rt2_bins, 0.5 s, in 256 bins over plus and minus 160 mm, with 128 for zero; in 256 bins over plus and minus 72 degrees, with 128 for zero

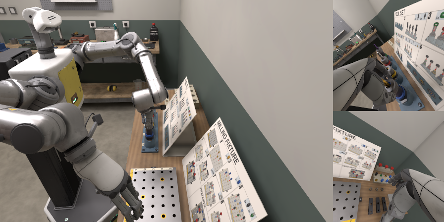R 412 -618 294, 0 0 -100, 81 -59 0, 104, tips 9 -10 133, 25 112 135, 7 113 135, -11 113 131. L 491 -131 153, 0 0 -100, -3 -100 0, 33, tips 15 -26 134, 26 -75 136, 7 -75 136, -11 -68 131. Base. Camera 504 -904 735, 8 83 -55, 100 -10 0

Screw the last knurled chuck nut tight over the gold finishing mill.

0 128 128 128 128 128 128 0 128 128 128 128 128 128 128 128 128 128 128 128 128 128 128 128 128 25 210 128 128 129 128 128 128 128 128 128 128 128 128 128 128 128
